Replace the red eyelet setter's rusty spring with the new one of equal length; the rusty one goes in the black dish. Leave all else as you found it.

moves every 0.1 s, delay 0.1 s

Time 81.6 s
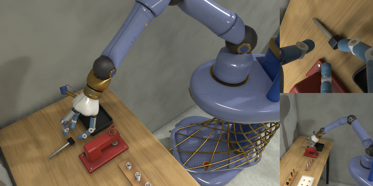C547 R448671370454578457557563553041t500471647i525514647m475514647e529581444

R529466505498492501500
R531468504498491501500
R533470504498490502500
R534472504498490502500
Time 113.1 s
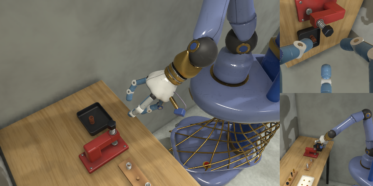C547 R499639367435576493425435490049t500468647i528516647m472516647e567554439

hold
hold
hold
hold
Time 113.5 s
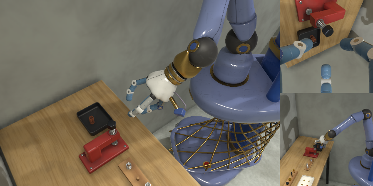C547 R499639367435576493425435490049t500468647i528516647m472516647e567554439

done
